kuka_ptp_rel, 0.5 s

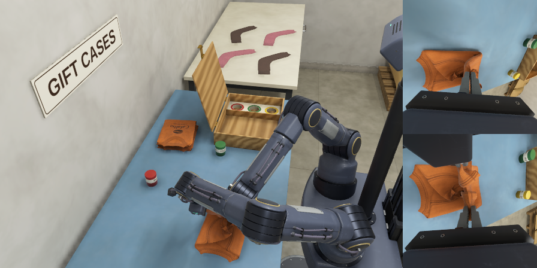R joints -56 63 -7 75 -29 78 68, 402 102 133, 13 -45 -88, -8 -89 44, 6. L joints 22 50 42 83 -25 65 -159, 511 101 134, -14 -44 -89, -2 -89 45, 3. Torso joints 510. Base. Camera 280 912 1113, 22 -76 -61, -97 -25 -5

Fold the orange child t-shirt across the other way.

R: PTP_REL {A1 -1.72, A2 10.90, A3 -0.05, A4 -12.37, A5 0.48, A6 5.88, A7 0.54}
R: GRIP(5.6)
L: PTP_REL {A1 9.73, A2 3.87, A3 3.90, A4 0.08, A5 -1.35, A6 -0.75, A7 -6.41}
L: GRIP(0.8)
